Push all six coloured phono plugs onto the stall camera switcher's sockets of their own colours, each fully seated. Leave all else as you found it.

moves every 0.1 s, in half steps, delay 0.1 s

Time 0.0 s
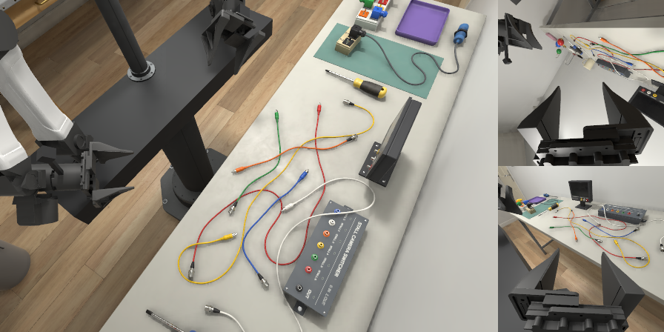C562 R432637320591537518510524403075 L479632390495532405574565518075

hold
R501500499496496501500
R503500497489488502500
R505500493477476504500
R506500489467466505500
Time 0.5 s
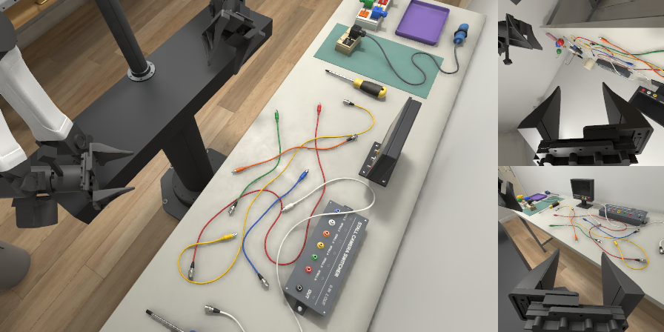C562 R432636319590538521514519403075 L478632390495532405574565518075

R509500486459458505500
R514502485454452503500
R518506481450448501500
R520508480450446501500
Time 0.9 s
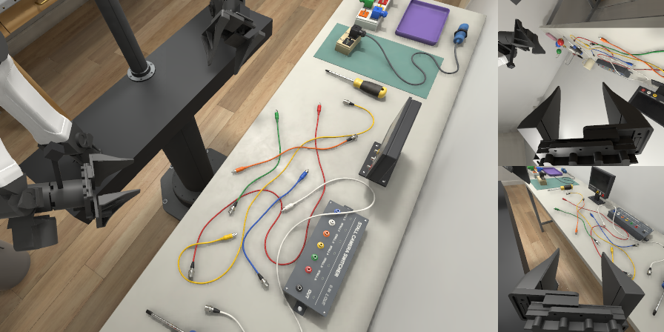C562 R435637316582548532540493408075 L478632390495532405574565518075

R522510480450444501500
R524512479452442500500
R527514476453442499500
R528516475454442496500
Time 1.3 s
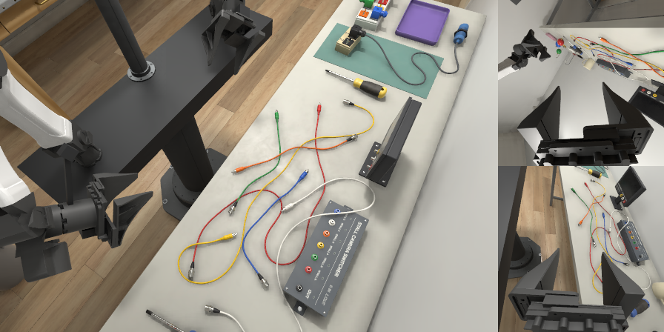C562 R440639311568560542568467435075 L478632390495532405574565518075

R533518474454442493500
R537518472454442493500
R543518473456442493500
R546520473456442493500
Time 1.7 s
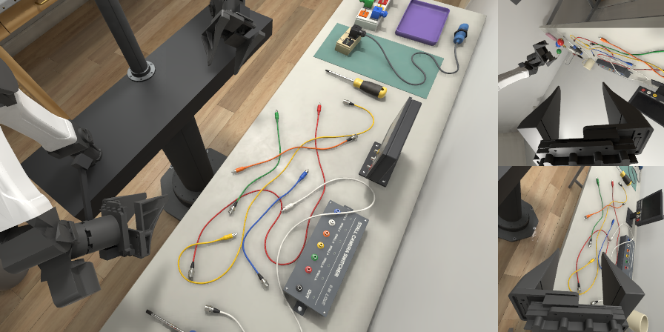C562 R447642306555571544583449478075 L478632390495532405574565518075

R550522475458442492500
R554520476459440490500
R558522478458440489500
R562522477458440489500
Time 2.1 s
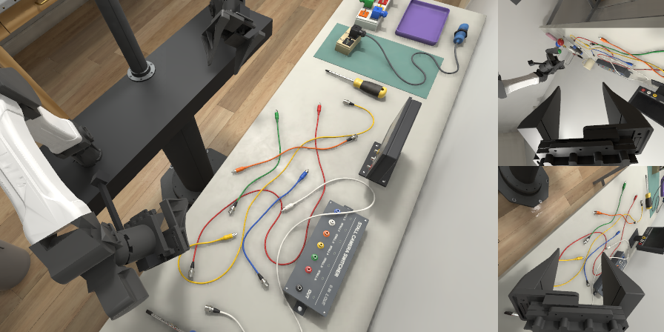C562 R457646301543580542579444525075 L478632390495532405574565518075

R568522480460440488500
R572520482460438488500
R576520486460438488500
R580518491461440489500
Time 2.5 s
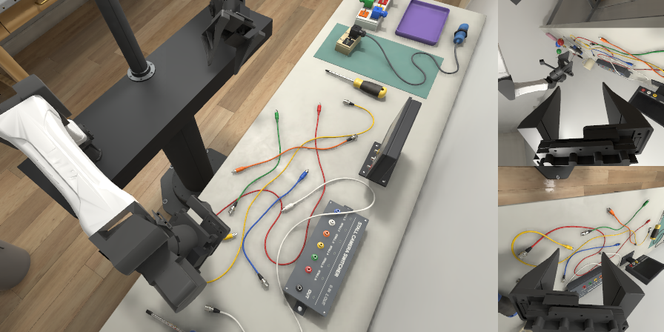C562 R470650297535587534556451567075 L478632390495532405574565518075

R587516498462440488500
R591514503462440488500
R593510511462438488500
R595508520462438488500
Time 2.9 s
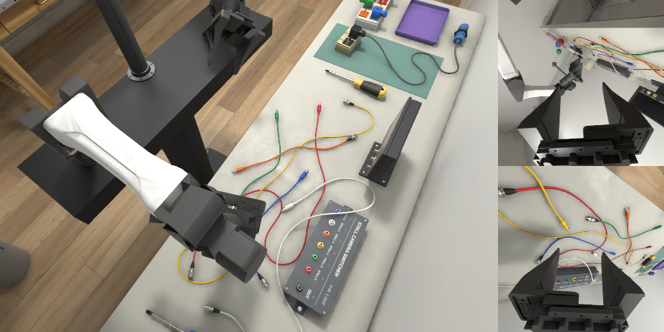C562 R487653296532592525520468593075 L478632390495532405574565518075

R596506527462438488500
R596506536462438488500
R594508540462440488500
R589512544465444488500
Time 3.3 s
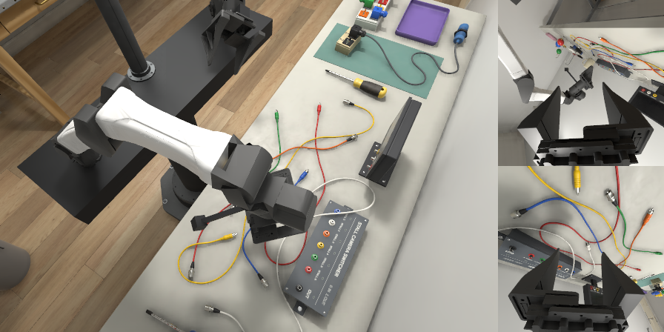C562 R506654301533593514479493597075 L478632390495532405574565518075

R576524537474458491500
R558540529485474495500
R537546518493486498500
R522538510
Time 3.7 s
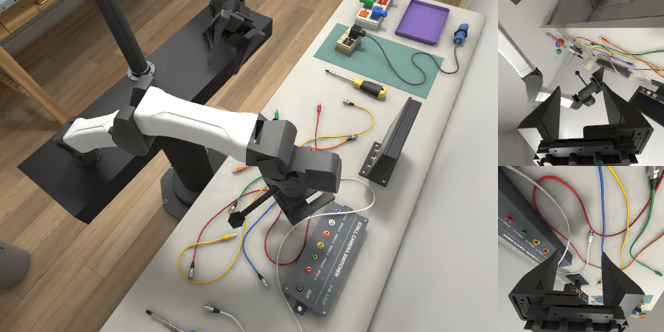C562 R519659308536593508456509589075 L478632390495532405574565518075

R511524504
R506512500
hold
hold
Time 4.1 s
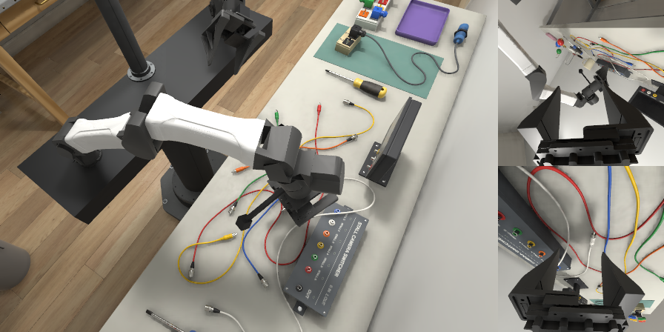C562 R522663309536593508454510588075 L478632390495532405574565518075

R499504501499500501465
R498514510500500500500
R495526518503500500500
R496526522503500500500
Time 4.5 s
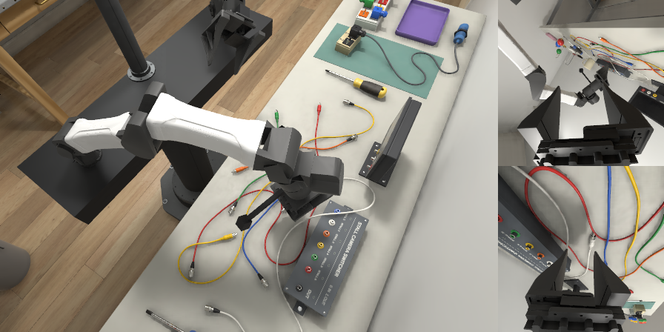C562 R521665310535593509454509588040 L478632390495532405574565518075

R497522521503500500500
R498514513
R500508506
hold
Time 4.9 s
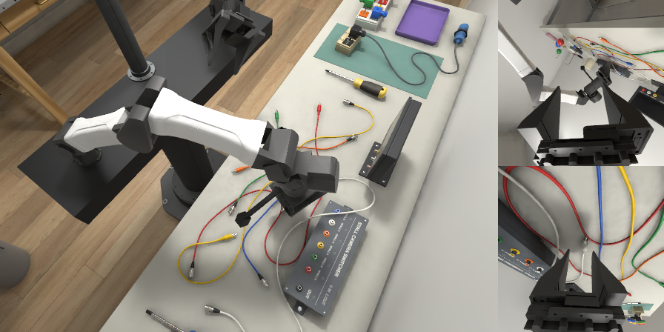C562 R520669313535593510454508588040 L478632390495532405574565518075

hold
R502502506500500497481
R501510510502500496500
R501520510502500496500
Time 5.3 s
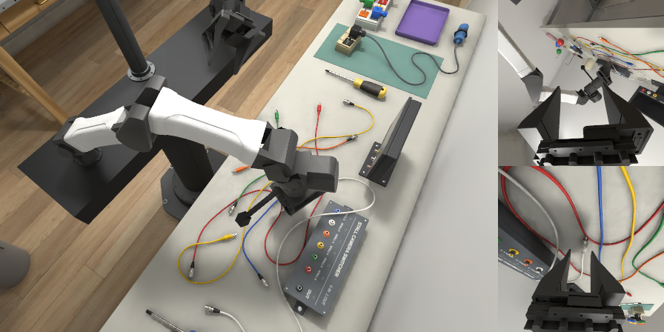C562 R521670313535593510454508588025 L478632390495532405574565518075

R501526507
R502526506
R503518503
R503510500
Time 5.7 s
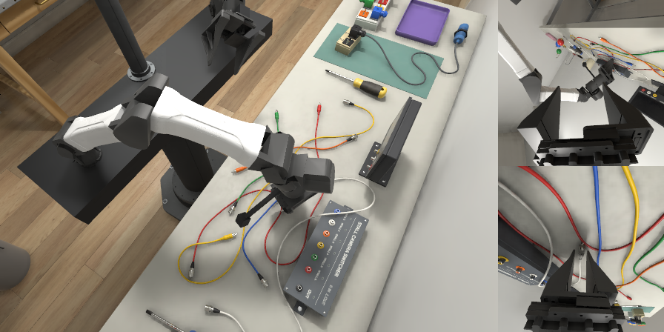C562 R521675315536593510454508589021 L478632390495532405574565518075

R501506501
hold
R499504501500500500479
hold
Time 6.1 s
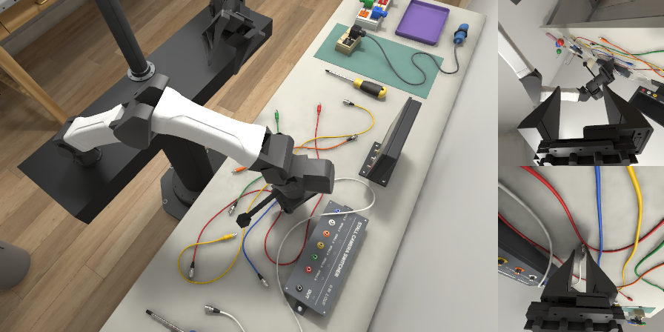C562 R521675315537592510454509588019 L478632390495532405574565518075

hold
hold
hold
hold
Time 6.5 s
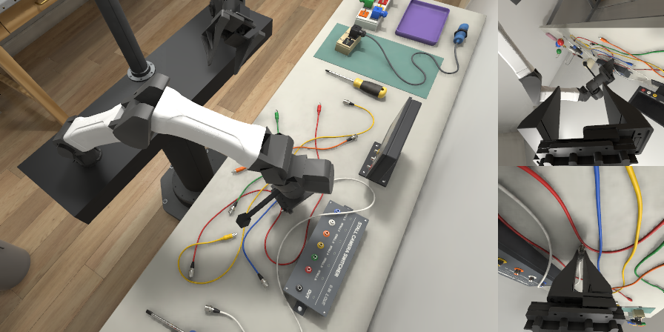C562 R521675315537592510454508588010 L478632390495532405574565518075

hold
R501482501
R500460500
R491430492
R477406486
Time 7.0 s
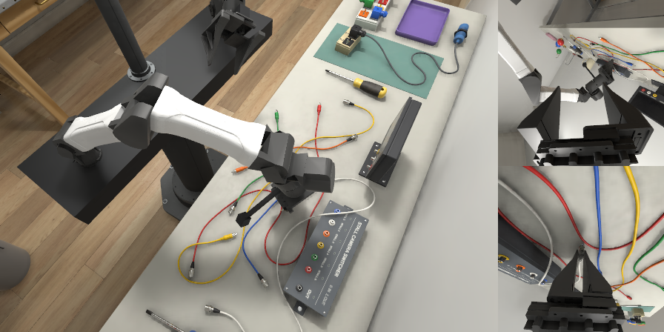C562 R521672314537592510454508589010 L478632390495532405574565518075

R458392473500496500500
R440388462499494501500
R425388460499492501500
R414392464499490501500
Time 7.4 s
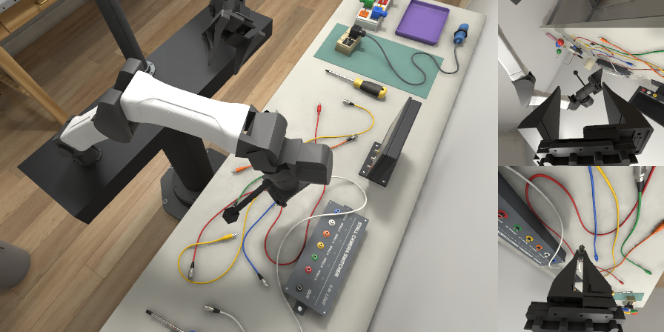C562 R514654310536593511453509588010 L478632390495532405574565518075

R405406459499490501500
R397422450499490501500
R386444441499490501500
R379468436499490501500
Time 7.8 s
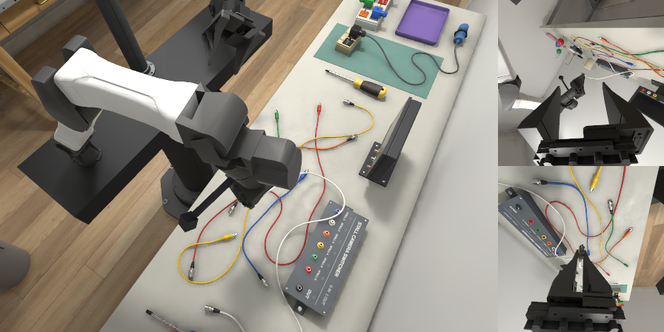C562 R496635301535593512447509584010 L478632390495532405574565518075

R378494435499490501500
R378518432500490503500
R390544430500492503500
R402566429500494500500
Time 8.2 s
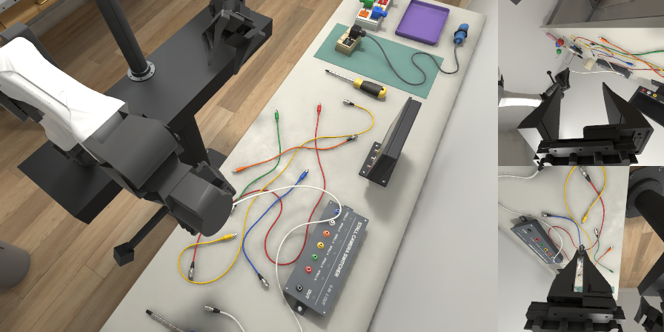C562 R473633289532594513442509581010 L478632390495532405574565518075

R419588430500496500500
R431602431
R438606440
R444606448
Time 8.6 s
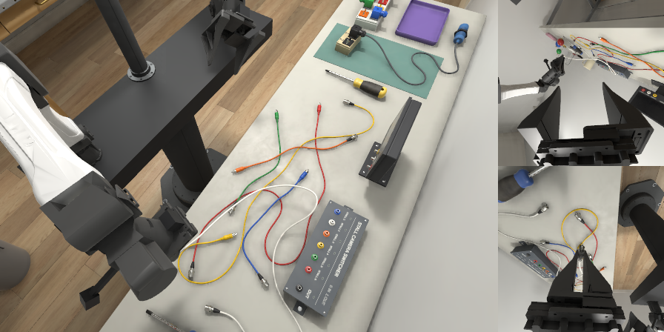C562 R457648275531594513439509579010 L478632390495532405574565518075

R457598463
R473588476
R487572488
R495562494
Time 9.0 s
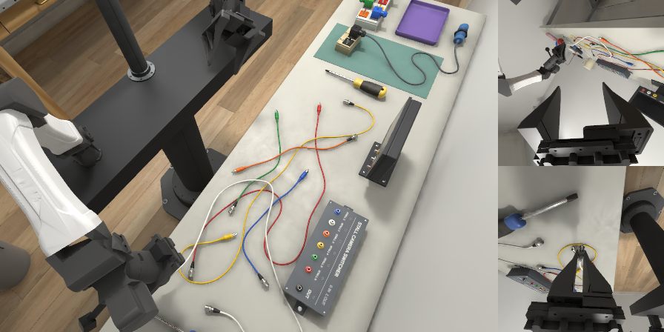C562 R449667267531594513439509579010 L478632390495532405574565518075

R499546499
R500534500
hold
R501508501500498500516
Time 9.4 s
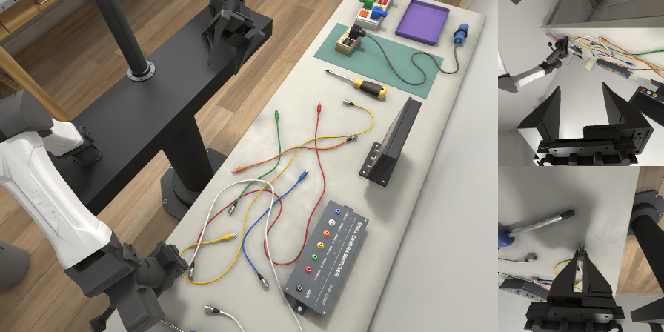C562 R448676266531594513439509579010 L478632390495532405574565518075

hold
R497508503501500501500
hold
R491506511
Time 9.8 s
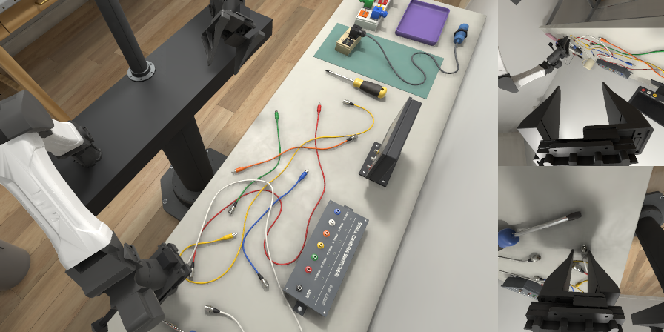C562 R449676265532594512439511578026 L478632390495532405574565518075

R492494512504500507500
R492484515502502511524
R488486513496504525500
R484496509486504539500
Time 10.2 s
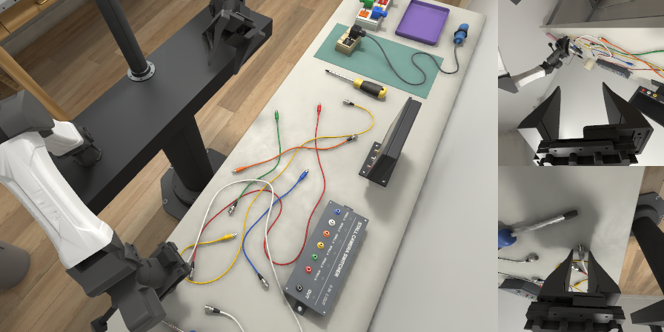C562 R449675266529595513439509578037 L478632390495532405574565518075

R483502505474506549500
R486502502467506553500
R492496499461506553500
R497488500456506550500
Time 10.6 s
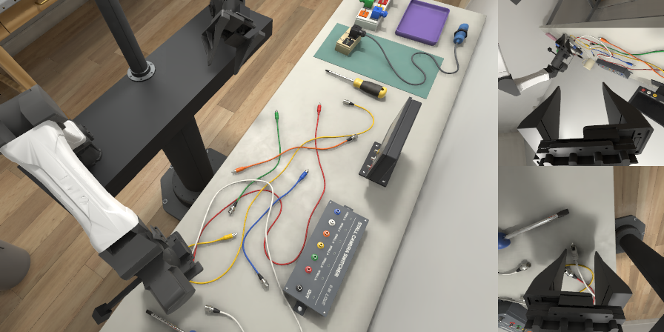C562 R446675267501600498440502580050 L478632390495532405574565518075

R503480500453504544500
R508476501457502536500
R511476501462498526500
R511480501469498519500
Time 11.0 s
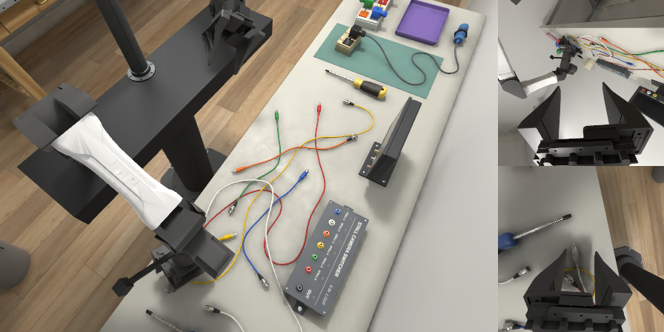C562 R446672267473591470441508580050 L478632390495532405574565518075

R510482502477498513500
R508488501484500509500
R506492500490500504500
hold
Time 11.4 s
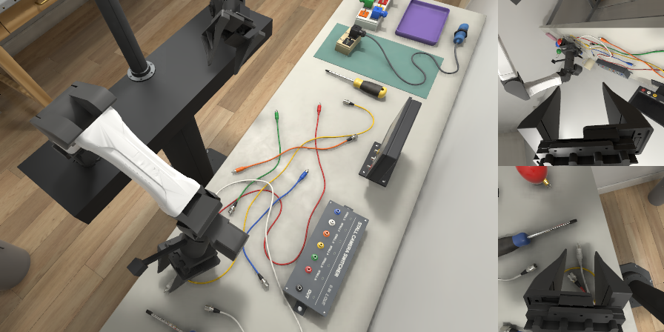C562 R448668268465582456439516578050 L478632390495532405574565518075

hold
hold
R501506499499492501472
R501510499499486501500
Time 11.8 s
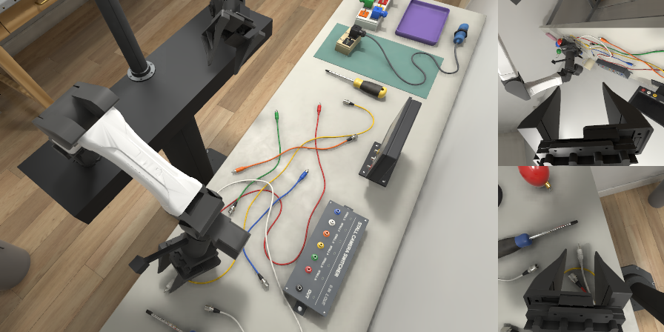C562 R449668268464581454439517577050 L478632390495532405574565518075

R503514497499480501500
R503516497499478501500
R500522497499482501500
R499526499500488500500
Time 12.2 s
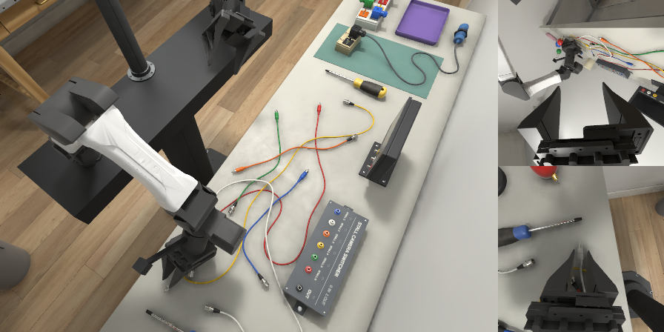C562 R449671267470581449429517569022 L478632390495532405574565518075

R500524500
R500520500
R500514500
hold
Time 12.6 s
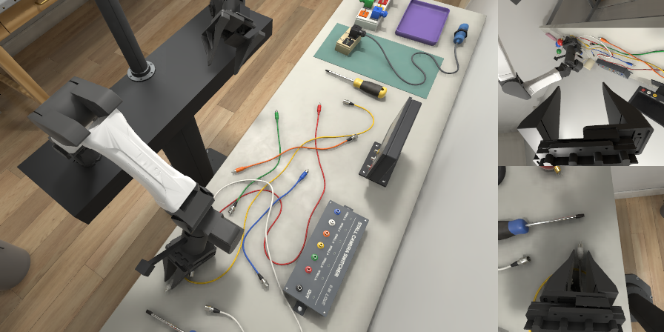C562 R449675267472581448427517566022 L478632390495532405574565518075

R499510501500500500478
hold
hold
hold
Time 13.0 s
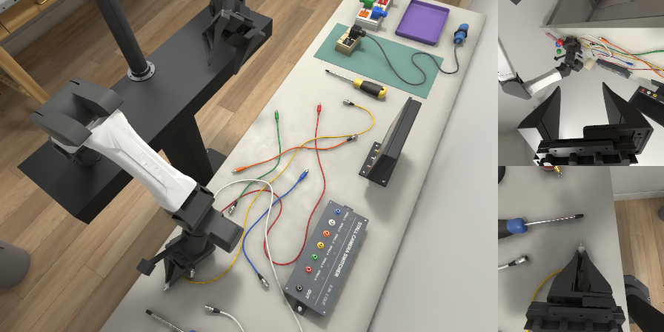C562 R448675267471580448426516565010 L478632390495532405574565518075

hold
hold
R504490499
R507468499500502494500
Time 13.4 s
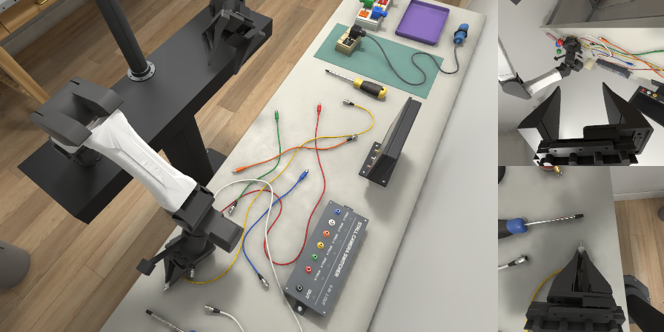C562 R448675267471580448426516565010 L478632390495532405574565518075

R521442500497506487500
R538420501492512475500
R561428502487520461500
R579450508486526448500
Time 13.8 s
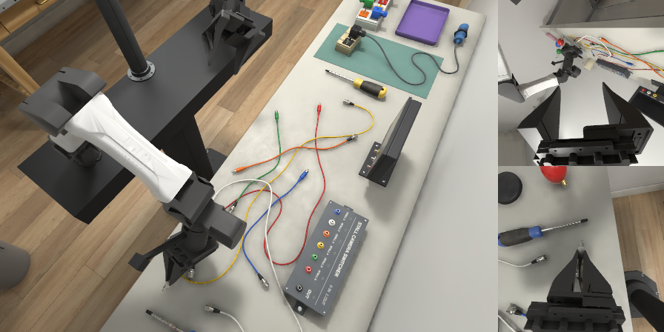C562 R453663267476581446432525568010 L478632390495532405574565518075

R594466513487530440500
R604472518487532437500
R611474522491532436500
R612476527495530437500
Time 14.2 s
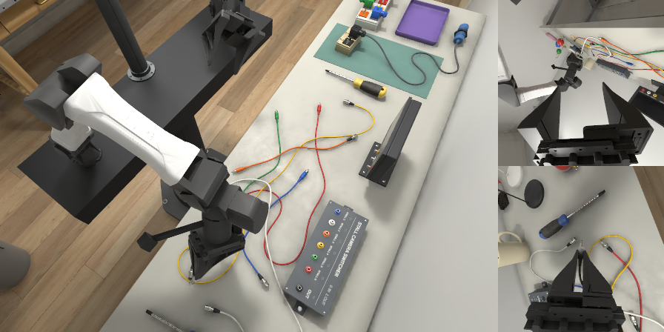C562 R471657270497581442461553576010 L478632390495532405574565518075

R611476532500530436500
R611478538504528435500
R615480545507528435500
R618480548511526434500
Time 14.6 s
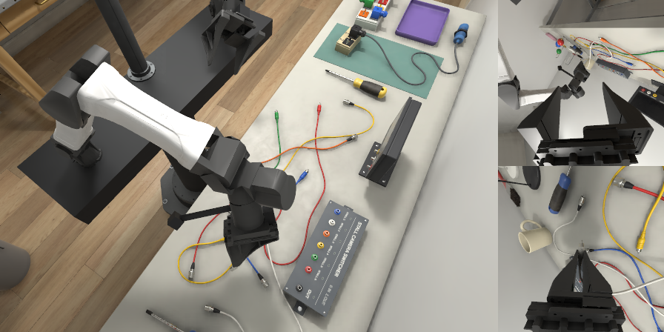C562 R492652276520578441501560580010 L478632390495532405574565518075

R619480553514526434500
R618478555517524434500
R617476560520522435500
R617474562524520436500
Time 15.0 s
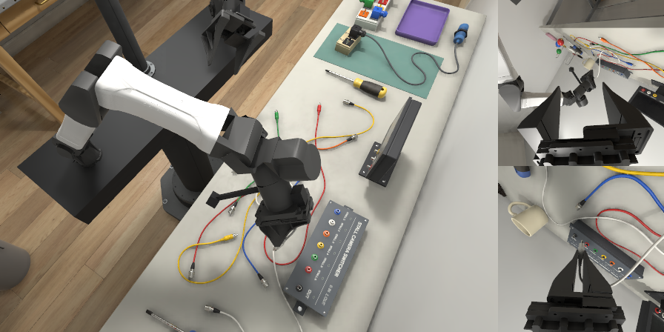C562 R514649286542570442538544581010 L478632390495532405574565518075

R615474566527518436500
R609476569529516439500
R598490563529512448500
R582508550522508459500
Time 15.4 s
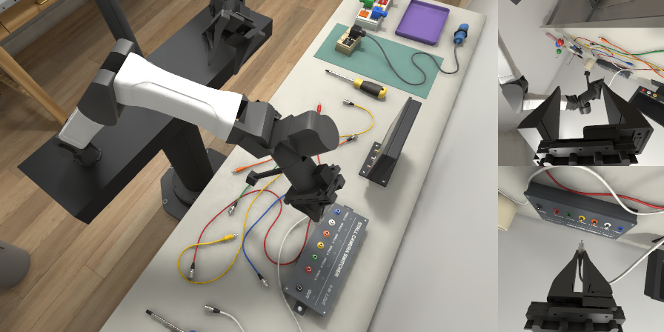C562 R535644299562559448559510580010 L478632390495532405574565518075

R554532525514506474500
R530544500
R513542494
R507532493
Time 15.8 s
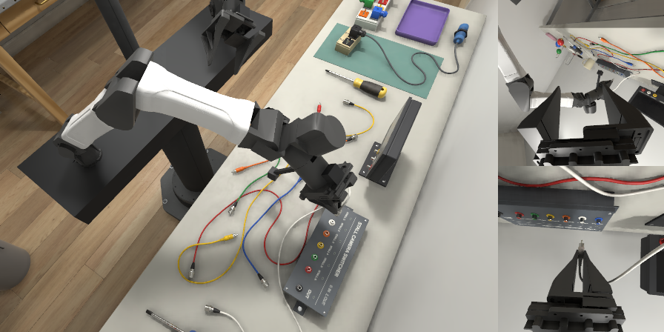C562 R544650302568553450562494578010 L479632390495532405574565518075

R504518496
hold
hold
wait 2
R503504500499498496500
